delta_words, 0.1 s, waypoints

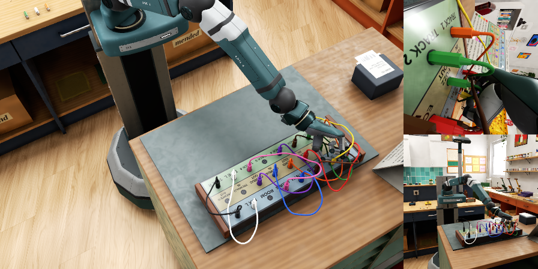R 303 1059 633, 15 62 -77, 99 -11 11, 1, tips 16 35 106, 18 57 108, 7 45 63. Base. Camera 1147, -6 81 58, 100 7 0

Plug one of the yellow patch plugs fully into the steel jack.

R down 5 away 9 tipaway 6 cw 2 tipleft 1 close 1t503509496i502489493m500499500 B500500500
